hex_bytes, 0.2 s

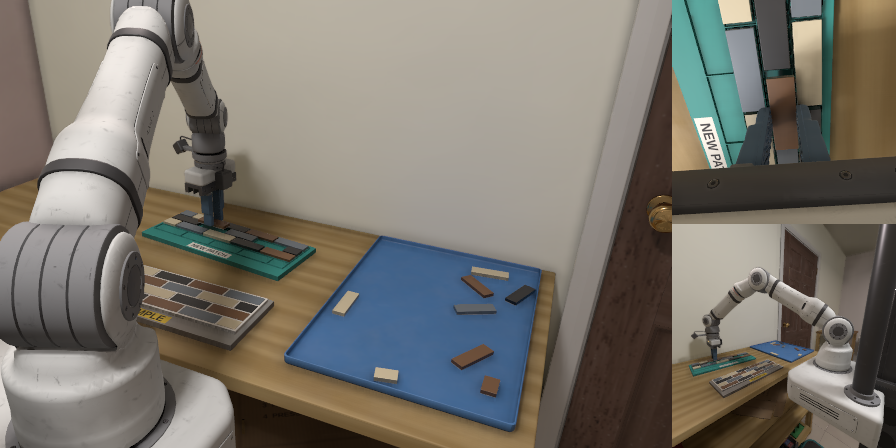R -247 509 1116, 1 100 0, 48 -1 87, 21. Base. Camera 549, 2 42 91, 100 -4 0

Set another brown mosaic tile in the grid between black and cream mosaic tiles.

8037FA83D800800800FFF800800800
